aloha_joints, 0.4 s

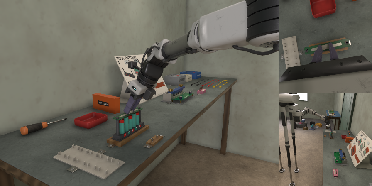R joints -82 99 99 121 110 54 -47, 740 162 102, 52 0 -85, 0 -100 0, 23. Torso joints 637. Base. Camera 318 763 323, 52 -82 -22, -85 -53 -1
[-1.437, 1.727, 1.730, 2.108, 1.917, 0.942, -0.828, 0.21, 0.637, 0.000, 0.000, 0.000]

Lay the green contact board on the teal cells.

[-1.398, 1.744, 1.731, 2.057, 1.814, 0.986, -0.772, 0.11, 0.637, 0.000, 0.000, 0.000]
